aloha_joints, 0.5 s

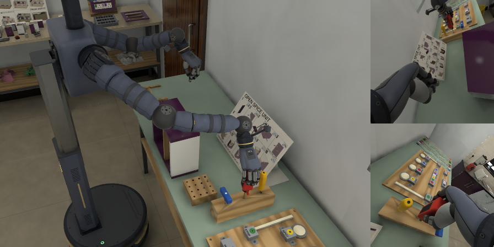R joints 50 58 -47 45 34 -78 90, 496 -724 1063, 0 0 -100, -21 -98 0, 35, tips 18 21 124, 16 71 125, 3 70 125, -13 69 121, -28 66 109. L joints 60 -1 -53 81 53 -80 -2, 534 -143 1204, -2 1 -100, -42 91 1, 0, tips 15 -44 117, 25 -48 125, 4 -44 123, -10 -44 54, -22 -43 49. Torso joints 928. Base. Camera -183 -1413 2086, 37 69 -63, 88 -47 1
[1.050, -0.021, -0.929, 1.416, 0.917, -1.400, -0.031, 0.00, 0.015, -0.044, 0.117, 0.025, -0.048, 0.125, 0.004, -0.044, 0.123, -0.010, -0.044, 0.054, -0.022, -0.043, 0.049, 0.866, 1.015, -0.828, 0.781, 0.585, -1.358, 1.567, 0.36, 0.018, 0.021, 0.124, 0.016, 0.071, 0.125, 0.003, 0.070, 0.125, -0.013, 0.069, 0.121, -0.028, 0.066, 0.109, 0.928, 0.000, 0.000, 0.000]

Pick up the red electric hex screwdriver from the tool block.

[1.050, -0.019, -0.929, 1.423, 0.916, -1.403, -0.027, 0.00, 0.019, -0.072, 0.100, 0.018, -0.031, 0.115, 0.003, -0.030, 0.112, -0.010, -0.042, 0.058, -0.021, -0.040, 0.054, 0.840, 1.211, -0.838, 1.141, 0.692, -1.480, 1.567, 0.20, 0.020, 0.071, 0.099, 0.020, 0.040, 0.114, 0.005, 0.053, 0.119, -0.012, 0.063, 0.120, -0.028, 0.065, 0.109, 0.927, 0.000, 0.000, 0.000]
